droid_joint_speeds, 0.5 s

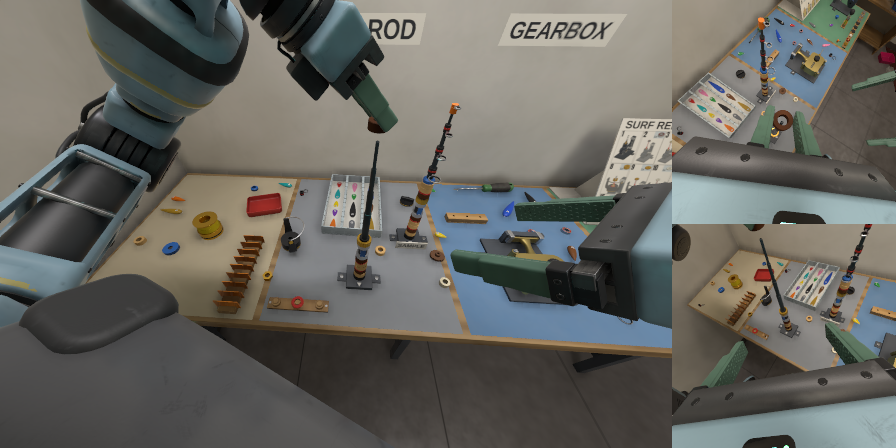R joints 119 47 -60 136 85 -67 33, 414 -51 332, 38 68 -63, 87 -49 0, 110. L joints 117 38 -43 116 85 -95 28, 496 116 398, 48 -48 -74, -71 -70 -1, 27. Torso joints 363. Base. Head 26 46. Camera 202 35 505, 63 30 -72, 44 -90 0

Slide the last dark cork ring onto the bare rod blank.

[0.00, 0.00, 0.00, 0.00, 0.00, 0.00, 0.00, 0.00, -0.02, 0.00, -0.01, 0.03, -0.02, 0.02, 0.01, 0.79, 0.000, 0.000, 0.000, 0.000, 0.00, 0.00]
